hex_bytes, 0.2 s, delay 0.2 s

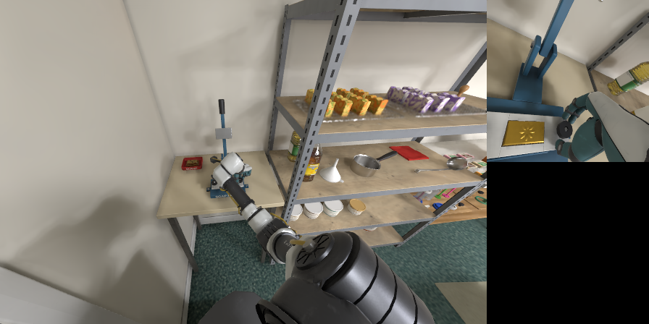R -13 600 603, 0 100 0, 37 0 93, 35, tips 15 21 124, 24 72 125, 6 72 125, -10 41 59, -22 40 54. Base. Head -44 38. Camera 658, 1 62 78, 100 -1 0

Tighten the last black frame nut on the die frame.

7FD7FF8017F77ED324A1C80080080080080080080080080080180181B8027F6814800800800800800
